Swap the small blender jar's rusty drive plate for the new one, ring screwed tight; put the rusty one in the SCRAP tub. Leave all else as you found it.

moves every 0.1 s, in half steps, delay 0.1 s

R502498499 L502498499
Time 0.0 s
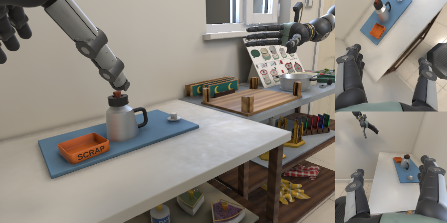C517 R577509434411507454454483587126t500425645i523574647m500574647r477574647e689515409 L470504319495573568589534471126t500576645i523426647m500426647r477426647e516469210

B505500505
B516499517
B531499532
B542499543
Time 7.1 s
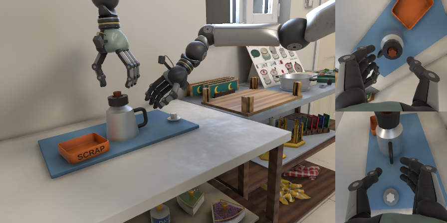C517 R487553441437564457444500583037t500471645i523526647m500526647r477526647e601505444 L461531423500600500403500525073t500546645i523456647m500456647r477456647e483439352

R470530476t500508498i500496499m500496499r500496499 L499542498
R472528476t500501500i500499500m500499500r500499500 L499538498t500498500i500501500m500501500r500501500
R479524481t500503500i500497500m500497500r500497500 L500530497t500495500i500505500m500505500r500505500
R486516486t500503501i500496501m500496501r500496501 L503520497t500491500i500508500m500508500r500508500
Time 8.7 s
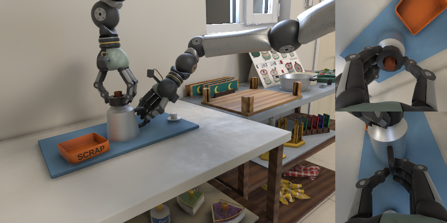C517 R479562435437564457444500583008t500489642i523510645m500515646r477510645e593505439 L461542423501600499400501505053t500534644i523472646m500463647r477471646e481447354

Rt500499501i500502501r500502501 L503498497500422503500
Rt500498501m500497500 L503498497501410502500
L503498497500400500500t500474492i500512497m500519496r500513497e501516507
L502498496500398500500t500491498i500504499m500507499r500504499e506504511
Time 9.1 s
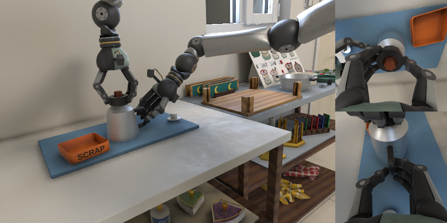C517 R479562435437564457443500582010t500487644i523512646m500515647r477512646e593505439 L461542423501600500415500447053t500534644i523472646m500463647r477471646e480451353

L502498499500396500500t500499500i500501500m500501500r500501500e506500508
Rt500499501i500501501r500501501 L503498497500398500500t500499500i500501500m500501500r500501500e506504511
L503498497498396501500i500499501m500501500r500500501e506508511
Rm500499499 L502498499498394501500t500492499i500502500m500504500r500503500e506506508
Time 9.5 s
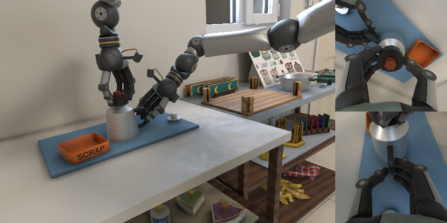C517 R479562435437564457443500582010t500486644i523512646m500514647r477512646e593505439 L461541423501600499478500403056t500536645i523471646m500462647r477470646e480450353

L502498499500396500500i500503500e508500509
Rm500499500 L503498497500396500500t500497500i500502500m500501500r500501500e506500508
L503498497500400500500t500501500i500500499m500499500r500499500
L500498497500414500500i500499500
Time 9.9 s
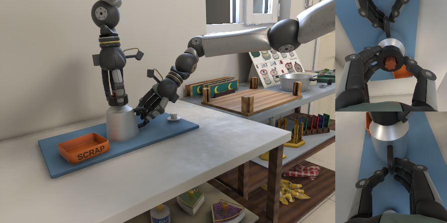C517 R479562435437564456443500582011t500485645i523513647m500514647r477513647e593505439 L461541423501600499553499415056t500536645i523470647m500462647r477470647e480451353

L500498497500434500500t500501500m500499500r500499500
L503498497498464501500t500501500i500498500m500498500r500498500
L503498497500492500500t500503500i500496500m500496500r500496500e508498509
L504498499500528500500t500507500i500490500m500493500r500491500
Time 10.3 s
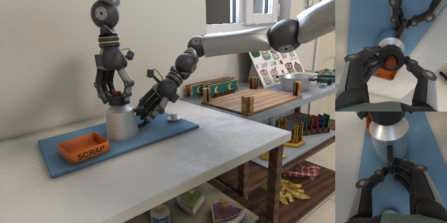C517 R479562435437564457443500582011t500485645i523513647m500514647r477513647e593505439 L460541423501600499582499443060t500538645i523469646m500461647r477469647e479452354

L503498497500558500500t500509500i500487500m500492500r500488500
L504498499500582500500t500506500i500490500m500495500r500490500
L502496499501598502500m500498500
L503496497500602500500m500501500r500497500
